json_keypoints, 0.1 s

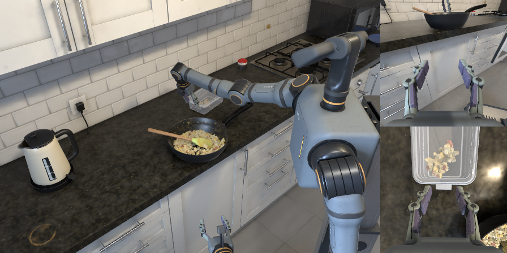R 530 -626 82, -19 -32 -93, -81 59 -4, 54. L 396 66 0, 24 -96 -16, -97 -24 0, 67. Camera 367 845 999, 10 -80 -59, -100 -9 -4
{"right": {"points": [552.6, -586.8, 193.1, 559.7, -647.2, 83.3, 500.2, -603.8, 80.4]}, "left": {"points": [366.7, 181.1, 18.4, 353.8, 55.6, -0.5, 437.7, 76.8, -0.2]}}

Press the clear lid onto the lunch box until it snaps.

{"right": {"points": [552.3, -587.0, 193.7, 559.5, -647.6, 84.0, 500.0, -604.3, 80.9]}, "left": {"points": [366.6, 181.2, 18.4, 353.6, 55.7, -0.4, 437.5, 76.8, -0.1]}}
